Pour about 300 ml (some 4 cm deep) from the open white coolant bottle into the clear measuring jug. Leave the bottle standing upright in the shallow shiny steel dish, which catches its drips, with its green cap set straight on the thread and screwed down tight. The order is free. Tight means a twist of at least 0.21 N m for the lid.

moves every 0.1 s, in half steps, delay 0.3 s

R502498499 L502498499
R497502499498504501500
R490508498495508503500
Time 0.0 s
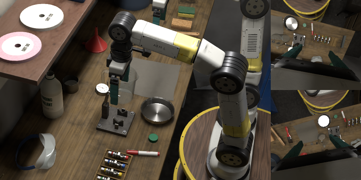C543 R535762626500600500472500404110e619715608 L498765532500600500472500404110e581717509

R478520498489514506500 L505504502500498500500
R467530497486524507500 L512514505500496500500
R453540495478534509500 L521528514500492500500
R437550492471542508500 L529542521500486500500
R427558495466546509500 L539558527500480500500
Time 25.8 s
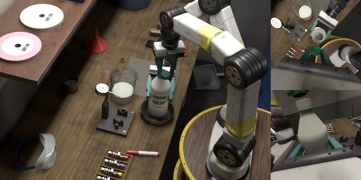C543 R540829589490526404401500510084e589734638 L543789584500600500598500519039e593714511

R501502497
hold
R502498499
hold
hold
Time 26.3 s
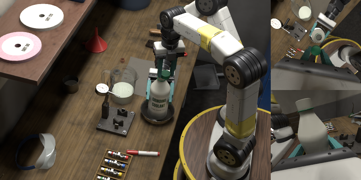C543 R540832589490526404401500511084e587737640 L543789584500600500598500519039e593714512

L500502504
L498504514
L497510529
L497516538
L496520540
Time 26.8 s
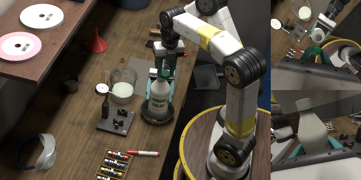C543 R540832589490526404401500511084e587737640 L542790586500600500598500519039e592714513

L496522536500502500500
L499522523500504500500
L500522509501506502500
L503520501501508502500
L504518498500510500500
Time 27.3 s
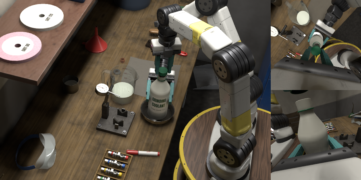C543 R540832589490526404401500511084e587737640 L541795595501600499598500518039e585715519

L501514497500510500500
L501512497500510500500
L503508496
L503504496500504500500
hold
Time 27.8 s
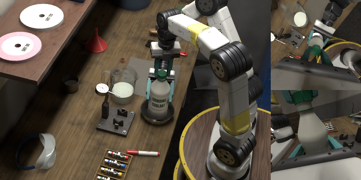C543 R540832589490526404401500511084e587737640 L541800596500600500599500510039e584716521

hold
L501498497
hold
L501498497500504500500
L501500497500528500500
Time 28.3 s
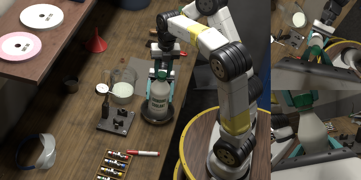C543 R540832589490526404401500511084e587737640 L541801596500600500600500507039e584716521

L501504497501554502500
L501506497501574502500
L501508497500586500500
L501506497500592500500
L503504496500594500500
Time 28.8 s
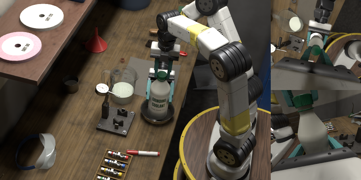C543 R540832589490526404401500511084e587737640 L541801596500600500598500480039e583716521

L502504495500592500500
L503504496500592500500
L503504496500592500500
L503504496500594500500
L503504496499594498500
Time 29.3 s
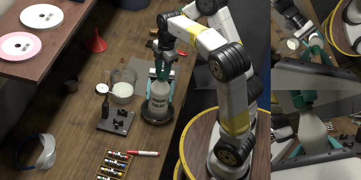C543 R540832589490526404401500511084e587737640 L541801596500600500549500413039e582716520

L503504496499592498500
L503504496499592498500
L502504495498592501500
L502506495498592501500
L502504495497594499500
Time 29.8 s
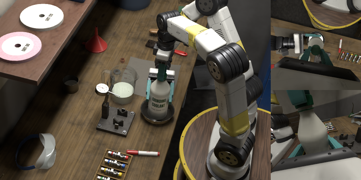C543 R540832589490526404401500511084e587737640 L541801596500600500465500406039e581716519

L502504495497594499500
L502504495497592499500
L502506495498592501500
L502504495498592501500
L502504495497592499500
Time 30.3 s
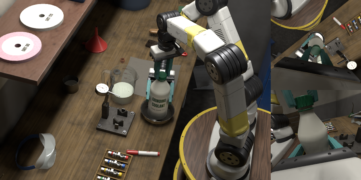C543 R540832589490526404401500511084e587737640 L541802596500600501406500467039e580717518

L502504495498592501500
L502504495498588501500
L501504493498572501500
L502506495498558501500
L502506495497554499500
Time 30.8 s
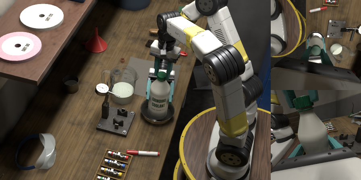C543 R540832589490526404401500511084e587737640 L541802596500600501413500550039e578717518

L502504495497554499500
L501504493498552501500
L501504493498552501500
L502504495498554501500
L500506496498550501500
